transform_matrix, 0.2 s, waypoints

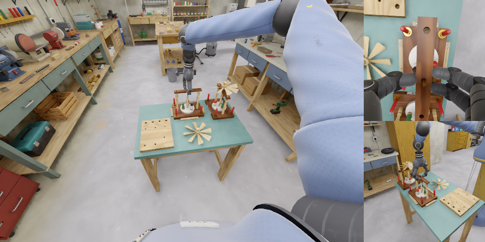R 912 -211 192, 1 0 -100, 100 -4 1, 24, tips 0 -25 159, 15 22 160, -15 22 160. Base. Camera 138 -20 697, 69 -13 -71, -19 -98 0
matrix: 0.041 0.999 0.012 0.912 0.999 -0.041 -0.002 -0.211 -0.002 0.012 -1.000 0.192; gripper: 0.024; thumb: 0.000 -0.025 0.159; index: 0.015 0.022 0.160; middle: -0.015 0.022 0.160
base: 0.000 0.000 0.000

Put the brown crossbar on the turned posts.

matrix: 0.048 0.999 -0.005 0.912 0.999 -0.048 0.002 -0.211 0.001 -0.005 -1.000 0.189; gripper: 0.009; thumb: 0.000 -0.021 0.156; index: 0.015 0.018 0.158; middle: -0.015 0.019 0.159
